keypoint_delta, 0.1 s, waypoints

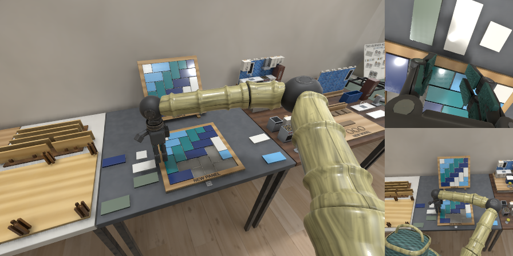R -140 556 514, 1 100 -1, -32 1 95, 56. Base. Camera 622, 0 63 78, 100 0 0

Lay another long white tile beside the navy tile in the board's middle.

R443512481498500500498499500 B500500500
